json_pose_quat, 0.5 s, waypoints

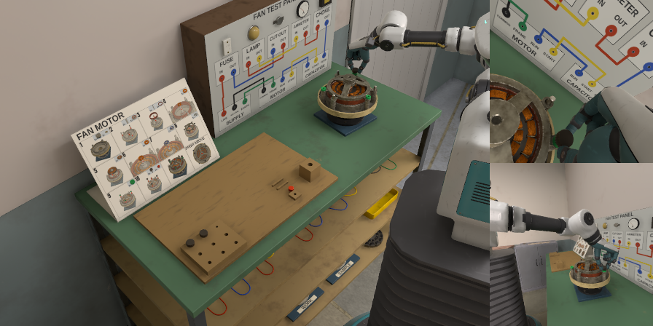R 455 -623 156, 1 0 -100, 95 -30 1, 7, tips 15 32 124, 16 62 125, 7 44 63, -10 43 56, -22 41 51. Base. Camera 94 905 1098, 36 -65 -67, -89 -45 -4
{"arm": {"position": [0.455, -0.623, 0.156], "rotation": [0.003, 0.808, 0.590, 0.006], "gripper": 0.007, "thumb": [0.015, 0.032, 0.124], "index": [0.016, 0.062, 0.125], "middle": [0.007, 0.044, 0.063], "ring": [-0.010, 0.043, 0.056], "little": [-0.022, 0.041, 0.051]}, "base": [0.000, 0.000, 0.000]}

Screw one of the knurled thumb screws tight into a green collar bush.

{"arm": {"rotation": [0.003, 0.808, 0.590, 0.007], "gripper": 0.000, "thumb": [0.019, 0.039, 0.122], "index": [0.016, 0.055, 0.123], "ring": [-0.011, 0.043, 0.056], "little": [-0.021, 0.041, 0.052]}}
